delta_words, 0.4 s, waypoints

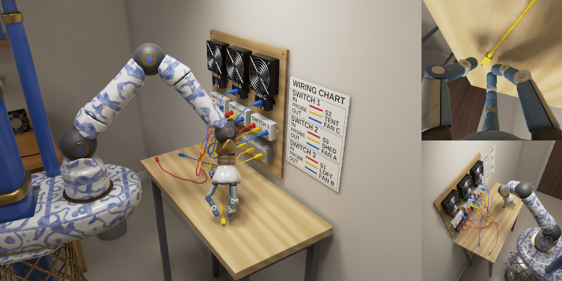R 21 733 980, -2 89 -46, 100 4 3, 18, tips 0 -34 146, 7 4 147, -8 4 147. Base. Camera 771, -2 44 90, 100 4 0

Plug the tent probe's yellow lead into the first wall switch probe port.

R left 1 down 23 near 3 ccw 2 close 1t500499500i500500500m500500499 B500500500
